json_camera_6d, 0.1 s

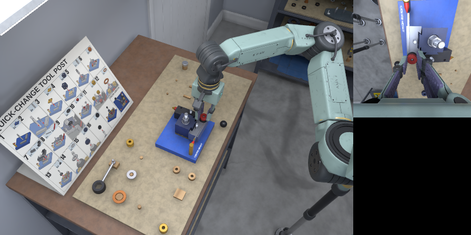R 91 -12 999, -1 60 80, -88 -38 27, 21. Base. Camera 906, 1 -60 -80
{"arm": {"position": [0.091, -0.012, 0.999], "rotation": [-0.468, 0.705, -0.533, -0.884, -0.381, 0.272], "gripper": 0.021}, "base": [0.000, 0.000, 0.000]}

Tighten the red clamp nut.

{"arm": {"position": [0.090, -0.012, 0.999], "rotation": [-0.776, 0.496, -0.390, -0.631, -0.630, 0.453], "gripper": 0.012}, "base": [0.000, 0.000, 0.000]}
